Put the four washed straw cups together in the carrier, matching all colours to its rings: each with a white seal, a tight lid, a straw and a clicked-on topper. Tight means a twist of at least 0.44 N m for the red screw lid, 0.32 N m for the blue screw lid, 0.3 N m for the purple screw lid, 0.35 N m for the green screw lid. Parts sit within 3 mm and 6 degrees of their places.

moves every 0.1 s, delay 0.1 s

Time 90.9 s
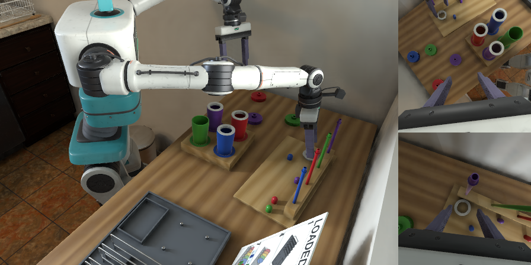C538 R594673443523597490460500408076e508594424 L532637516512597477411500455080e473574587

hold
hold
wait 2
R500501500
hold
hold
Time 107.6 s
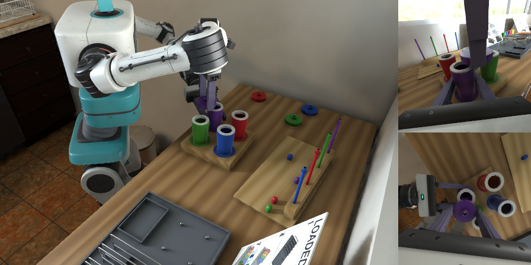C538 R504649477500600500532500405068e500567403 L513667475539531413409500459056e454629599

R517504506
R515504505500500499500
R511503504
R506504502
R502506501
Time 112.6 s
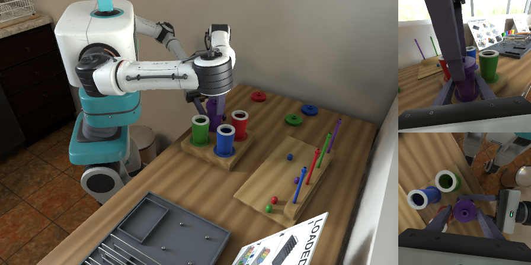C538 R512654480500600500461500592078e504582405 L513667475539531413409500459056e454629599

R500500500500447500500
R500500500500451500500
R500500500500469500500
hold
R500500500
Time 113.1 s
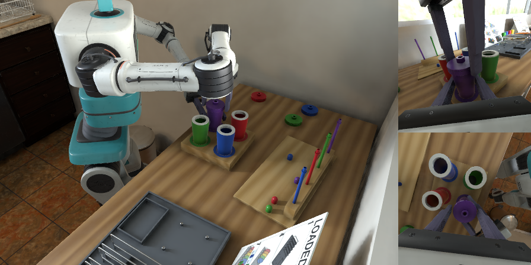C538 R511654480499600500408499539078e504584405 L513667475539531413409500459056e454629599

R500500500500500500460
R500500500500500500460
R500500500500501500460
R500500500500501500460
R500500500500500500490
R500500500500500500490
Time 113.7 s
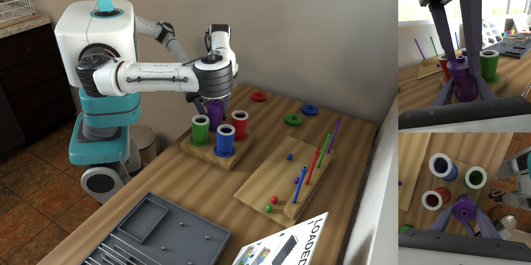C538 R511654480499600500408499539067e504584405 L513667475539531413409500459056e454629599

R500500500500500500490
hold
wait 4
R500500500500522500500
R500501500500544500500
R500501500500552500500e499493501
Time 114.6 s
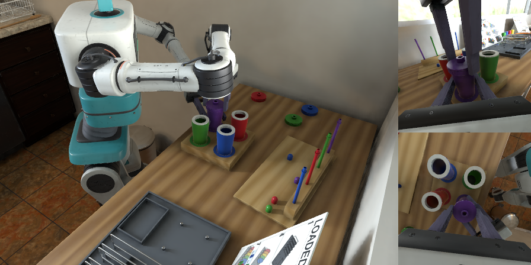C538 R511654480499600500414499551067e504584405 L513667475539531413409500459056e454629599

R501501500500553500500
R501501500500553500500
R500501500500553500500
R500501500500553500500
R500501500500553500500e499494501
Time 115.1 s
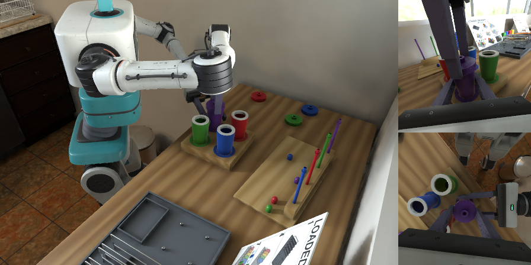C538 R511654480500600500496500600067e504581405 L513667475539531413409500459056e454629599

R501501500500553500500
R501501500500553500500
R501501500500553500500e499494502
R500501500500553499500
R500501500500553499500
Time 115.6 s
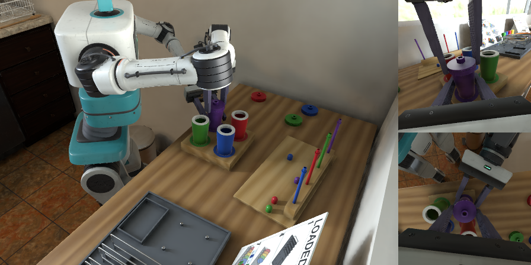C538 R511654479500600500582500558067e504578405 L513667475539531413409500459056e454629599

R501501500500553500500
R501500500500553500500e498491501
R501501500500553499500
R501501500500553499500
R501501500500553499500
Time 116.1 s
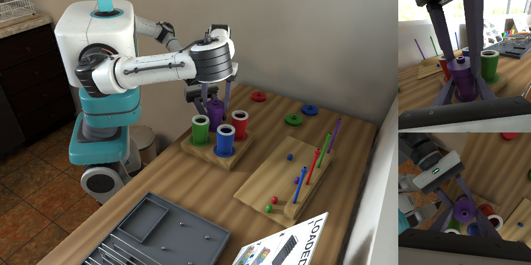C538 R511654479500600500593500462067e503574406 L513667475539531413409500459056e454629599

R501501500500553500500e498491502
R501501500500553499500
R501501500500553499500
R501501500500553499500
R501501500500553500500
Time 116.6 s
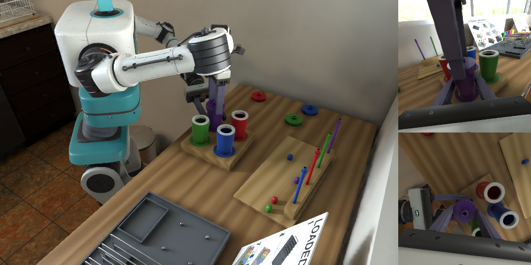C538 R511655480500600500518500402067e502570407 L513667475539531413409500459056e454629599

R501501500500553500500e497490504
R501501500500553499500
R501501500499553499500
R501501500499552500500
R501501500500549500514
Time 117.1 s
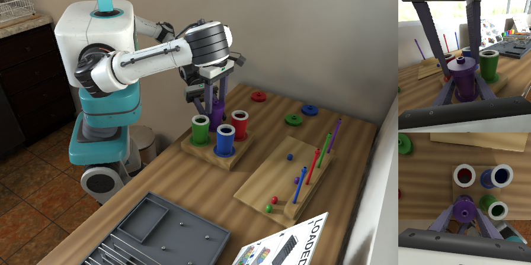C538 R511655480500600500427500432067e500565409 L513667475539531413409500459056e454629599

R500500499500531499510
R500500500500511499500
hold
R500500500500496500500
R500500500500477500500
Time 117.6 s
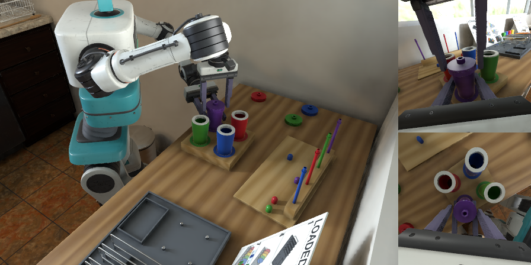C538 R511655480500600500404500473077e500563409 L513667475539531413409500459056e454629599

R500500500500458500500
R500500500500449500500e502506498
R500500499500447500500
R500500500500447500500
R500500500500447500500
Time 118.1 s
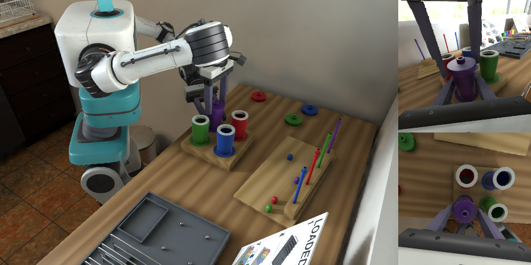C538 R511655479500600500447500415077e501567408 L513667475539531413409500459056e454629599

R500501500500447500500
R500500500500447500500
R500500500500448500500
R500500500500448500500e501504499
R500500500500447500500
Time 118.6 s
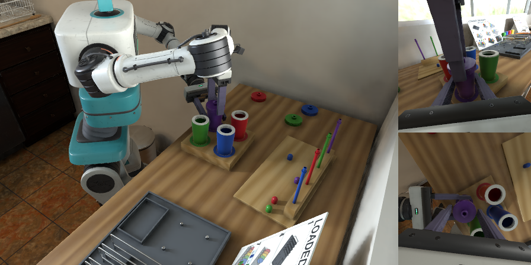C538 R512655479500600500542500409077e502572406 L513667475539531413409500459056e454629599

R500500500500447500500
R500501500500447500500
R500500500500447500500
R500500500500447500500e501505498
R500500500500448500500
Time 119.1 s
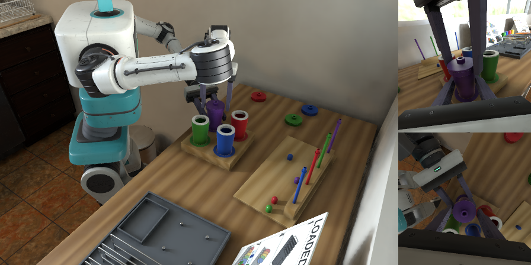C538 R512655480500600500599500487077e503576406 L513667475539531413409500459056e454629599

R500500500500448500500
R500500500500447500500
R500500500500447500500e501505500
R500500500500447500500
R500500500500447500500
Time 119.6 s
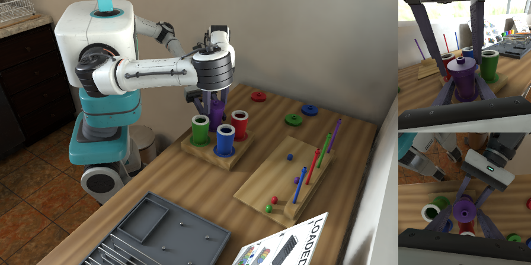C538 R511655479500600500565500576077e504579405 L513667475539531413409500459056e454629599

R500501500500447500500e501505501
R500500500500448500500
R500500500500448500500
R500500500499447500500
R500500500500447500500e501503503
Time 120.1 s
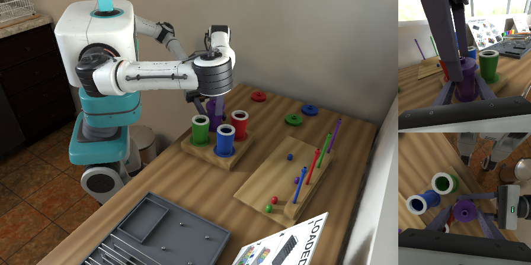C538 R511655479500600501471499596077e504582404 L513667475539531413409500459056e454629599

R500500500500447500500
R500500500500451500500
R500500500500469500500
hold
hold
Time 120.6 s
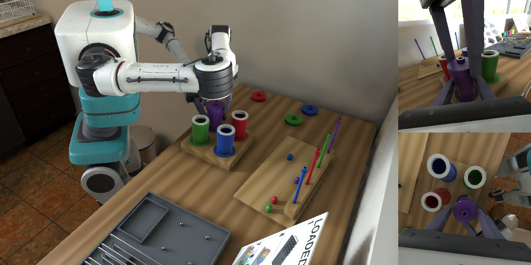C538 R512655480499600500408499540077e505584405 L513667475539531413409500459056e454629599

R500500500500500500460
R500500500500500500460
R500500500500500500460
hold
hold
R500500500500501499490
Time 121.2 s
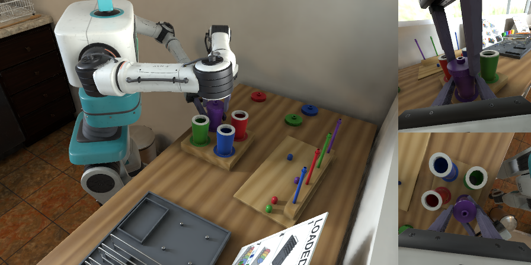C538 R511655480499600500408499539067e505584405 L513667475539531413409500459056e454629599

R500500500500501499490
R501500500500500500490
hold
hold
R500500500
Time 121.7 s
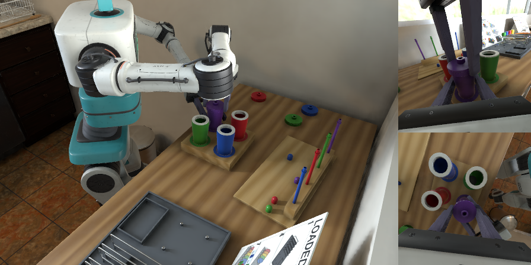C538 R511655480499600500408499539067e505584405 L513667475539531413409500459056e454629599

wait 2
R500500500500522500500e499495500
R500500500500544500500
R500500500500552500500
R500500500500553500500
R501500500500553500500
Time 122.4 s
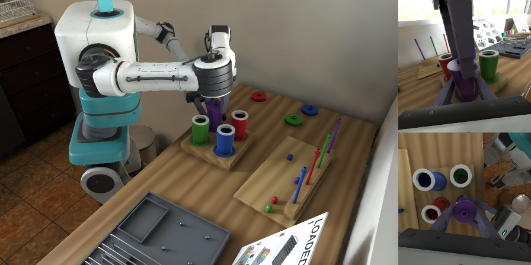C538 R511655480499600500440499580067e504583405 L513667475539531413409500459056e454629599

R501500500500553500500e499493501
R501500500500553500500
R500500500500553500500
R500500500500553499500
R500500500500553500500e499493502
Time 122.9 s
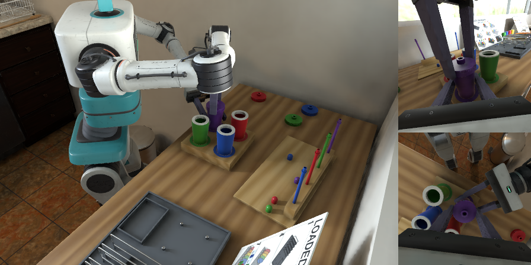C538 R511655479500600500535500594067e504580405 L513667475539531413409500459056e454629599

R501500500500553500500
R501500500500553500500
R501500500500553499500
R500500500500553499500e498491501
R500500500500553499500
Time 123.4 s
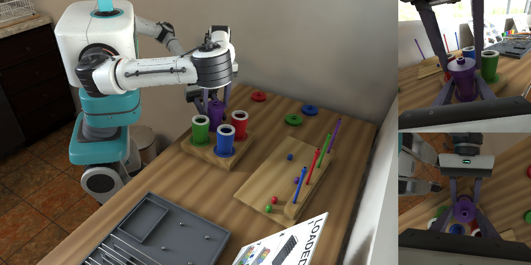C538 R511655479500600500598500521067e504578405 L513667475539531413409500459056e454629599

R501500500500553500500
R501500500500553500500
R501500500500553499500
R500500500500553499500e498490503
R501500500500553499500
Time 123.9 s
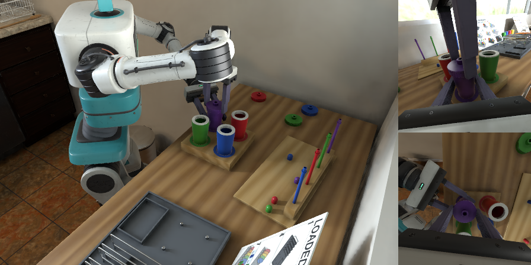C538 R511655479500600500571500429067e503574406 L513667475539531413409500459056e454629599

R501500500500553499500
R501500500500553500500
R501500500500553500500e497490504
R500500500499550499514
R500500500499531499511
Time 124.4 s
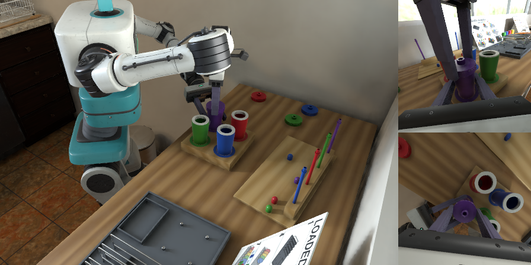C538 R511655480499600500478500402067e502569407 L513667475539531413409500459056e454629599

R501500500500511499500
hold
R499500499500496500500
R499500500500479500500
R500501500500461500500
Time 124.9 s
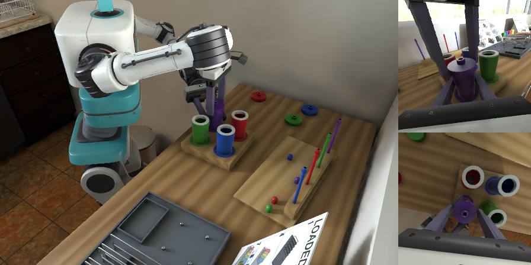C538 R512655479500600500454500411078e501568408 L513667475539531413409500459056e454629599

R500500500500453500500
R500500500500452500500
R500500500500452500500
R500500500500452500500e501504499
R500500500500452500500
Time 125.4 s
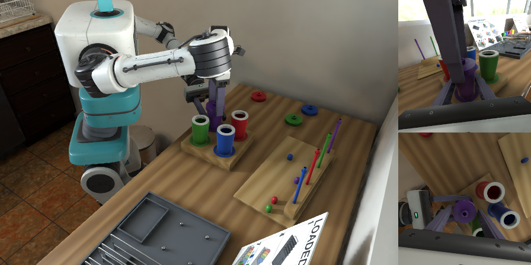C538 R511655479500600500534500406078e502573406 L513667475539531413409500459056e454629599

R500500500500452500500
R500500500500452500500
R500500500500455500500
R500500500500472500500
hold
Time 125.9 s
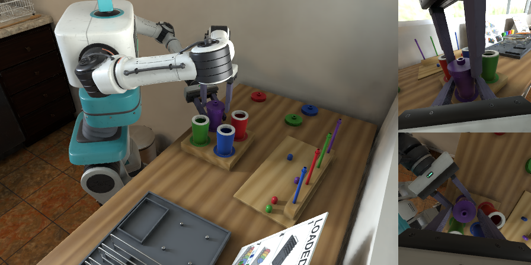C538 R512655479500600500595500468078e503576406 L513667475539531413409500459056e454629599

R500500500500499500500
R500500500500500500460
R500500500500500500460
R500500500500500500460
R501500500500501500460
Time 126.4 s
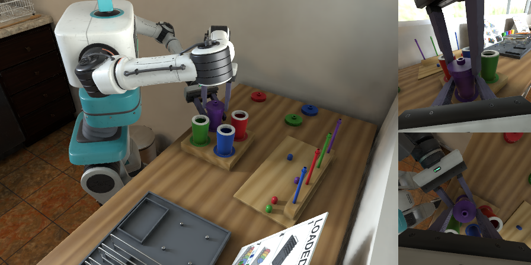C538 R511655480500600500597500476068e503576405 L513667475539531413409500459056e454629599

R501500500500501500490
R500500500500500500490
R500500500500500500490
hold
hold
hold
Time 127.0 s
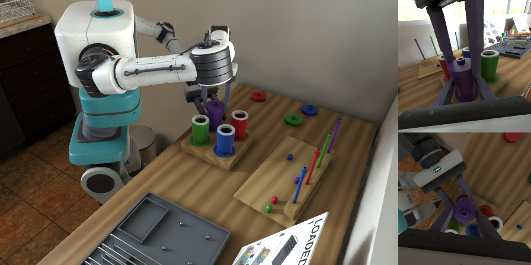C538 R511655480500600500597500476067e503576406 L513667475539531413409500459056e454629599

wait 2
R501501500500518500500e499494502
R501501500500536500500
R500501500500537500500
R500501500500530500500
R500501500500524500500
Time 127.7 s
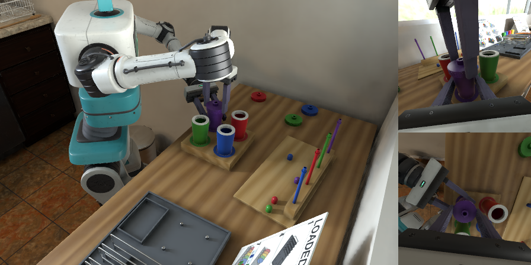C538 R511655480500600500577500436067e503574406 L513667475539531413409500459056e455629599

R500501500500520500500
R501501500500517500500
R501501500500514500500
R501501500500509500500
hold
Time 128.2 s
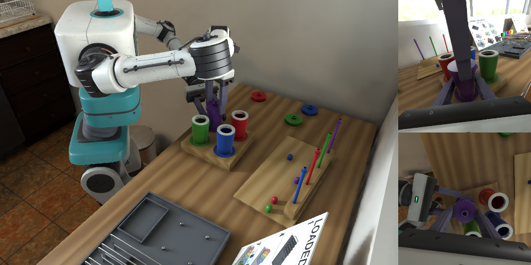C538 R511655480500600500554500416067e503573406 L513667475538531413408500460056e455628599

hold
R501500500500502500514 L501500500500498500522
hold
hold
hold
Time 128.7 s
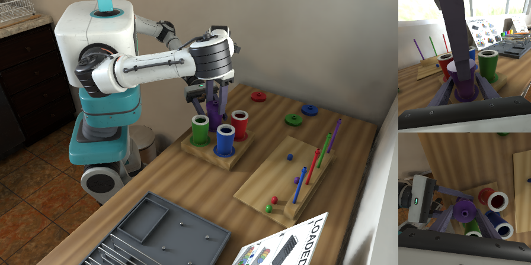C538 R511655480500600500553500415071e503573406 L513667475538531413408500460076e455628599

L501500501
hold
hold
hold
R500493500 L497497506
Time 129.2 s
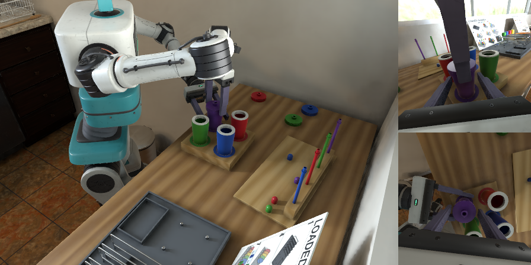C538 R512655480500600500552500414081e503573406 L513667475539531413409500459078e454630599

R500484500 L493494515
R500470498 L488490527
R502462493 L486489536500500501504
R506468478 L497491541502496503500
R510480462e485494467 L512495540504492505500
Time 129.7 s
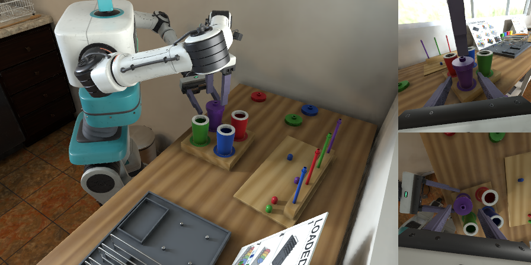C538 R512642477500600500552500415081e500568404 L508663488540532414409499458078e449620608

R512490454 L525501535506489507500e494480509
R513495452 L534505531507487508500e500491502
R514498451 L538507530507486508500
R513500451 L536508529507486509500
R513501451 L535507529508486509500
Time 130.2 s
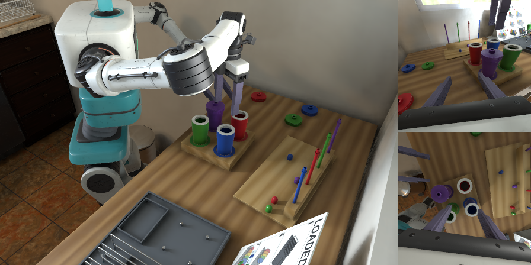C538 R519638452500600501552500415081e491569384 L524664507553547429422494438082e445611613

R513500451 L535506530508485508500
R513500451 L535506530507485508500e513495494
R513500451 L534506530507486508500e517491492
R514500451 L535506530508486508500
R513500451 L534506530508486508500
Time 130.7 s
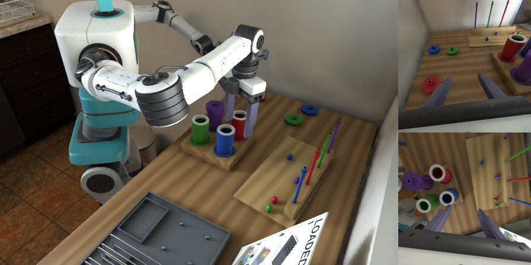C538 R526638425500600500552500415081e479576368 L543668523559565452442492419082e452608610

R513501453e483506486 L534506530507486508500
R512500457 L533506530507485508500
R509500468 L531506529507486508500
R505500480 L528504526507488507500
R503500490 L521503519505491505500
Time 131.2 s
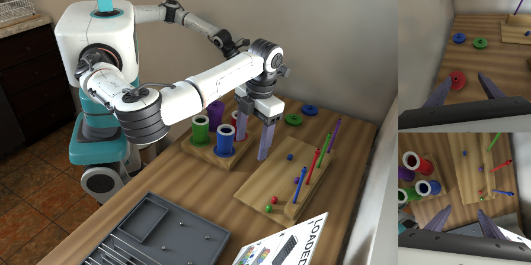C538 R532638403500600501552501415081e471580361 L561671539557579477466497406082e463606602

L513501512503495503500
L507501507502497501500
L504501504
hold
hold
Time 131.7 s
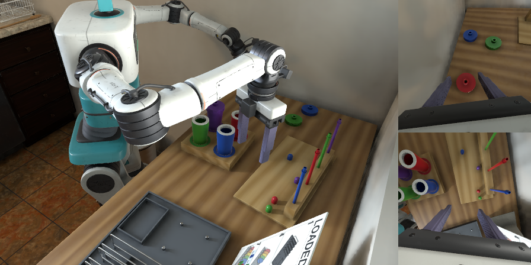C538 R532638401500600500552500415081e470581360 L567672544555582485474500404082e468605597

hold
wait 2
L499506499
L499514499
L500520499e503505496
L500521500
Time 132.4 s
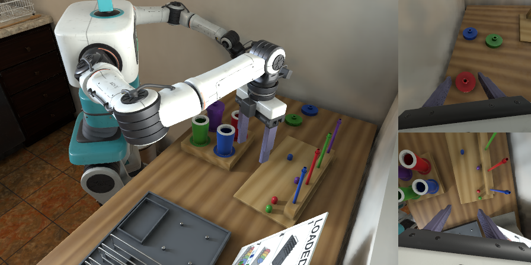C538 R532638402500600500552500415081e470581361 L566676544556582485474500404082e468606596

L500516500
L499510500
L500504500
hold
hold
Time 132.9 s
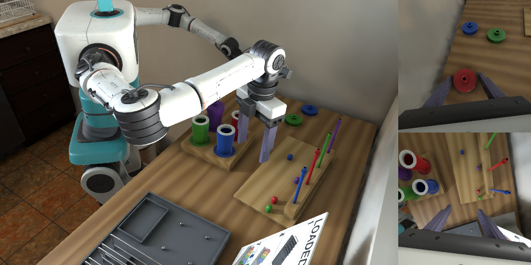C538 R532638402500600500552500415081e470581361 L566682543556582485474500404082e469608595

L500500500500500501460
L500500500500500501460
L500499500501499500460
L500499500500499500460
L500500500500500500490
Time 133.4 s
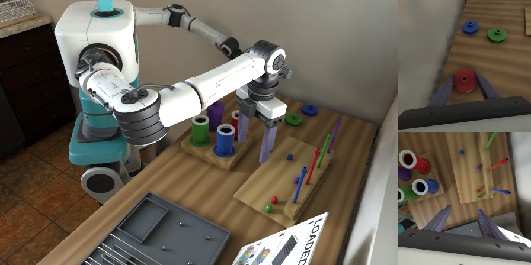C538 R532638402500600500552500415081e470581361 L566682543555582485474500403068e469608595

L500500500500500500490
L500499500500500500490
L500494500
L500488500
L500481500
L500478500
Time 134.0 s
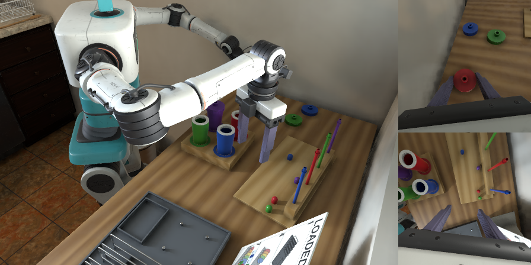C538 R532638402500600500552500415081e470581361 L566679543555582485474500403068e469607595

L500483500
L500490500
L500496500
hold
hold
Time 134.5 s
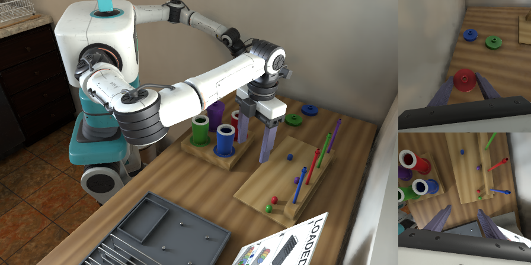C538 R532638402500600500552500415081e470581361 L566672544555582485474500403068e468604596

L498495495500503500500
L494488488500507500500
L490478479500512500500
L486471472500516500500
L484469468500518500500
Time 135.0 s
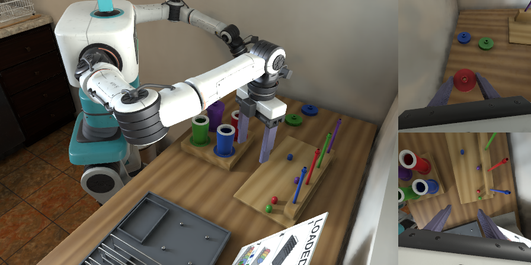C538 R532638402500600500552500415081e470581361 L564667538553582480465500407068e468602597

L482469466500518500500
L481471464500519500500
L481474463500519501500
L480480461499519501500
L479487459500519500500e509494490
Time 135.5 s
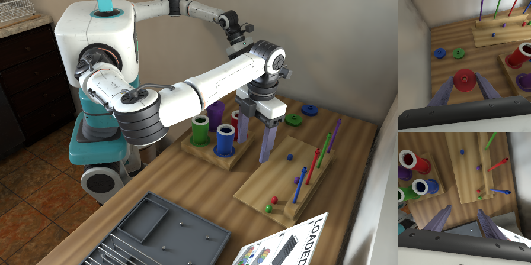C538 R532638402500600500552500415081e470581361 L554651520544582463435500424068e470596596

L477493457500519500500
L476498455500519500500
L476500454499519500500
L475500455499518500500
L476500457500518501500
